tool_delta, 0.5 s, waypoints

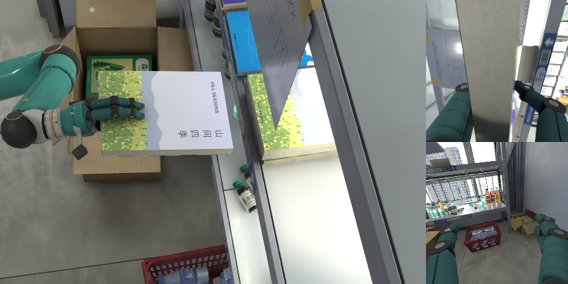R -631 1604 129, 100 7 -1, -2 8 -100, 126, tips 0 -75 146, 12 74 147, -12 74 147. L -63 1149 618, 98 -15 13, 15 99 1, 19, tips 0 36 145, 12 -1 144, -12 1 145. Base. Camera 2372, 7 90 44, 100 -8 0

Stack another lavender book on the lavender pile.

R500500500500500500500 L498481505505495501485t500471492i500517489m500522485 B500500500
